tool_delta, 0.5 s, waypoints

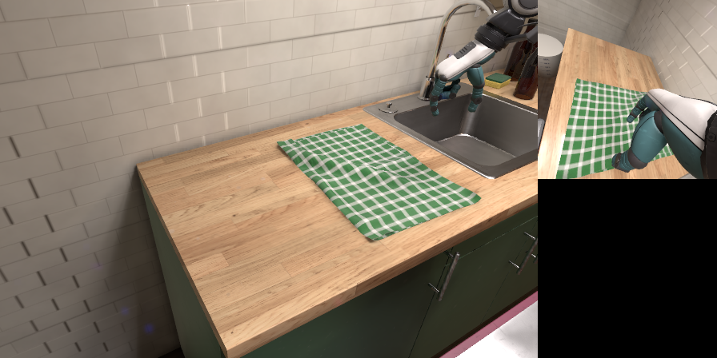R 403 340 752, 17 99 -2, -98 17 10, 40, tips 15 9 124, 16 84 125, 6 44 74, -10 40 66. Camera 555, 0 57 82, 100 0 0

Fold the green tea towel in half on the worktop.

R504494491501500499499t500500500i500500500r500500500
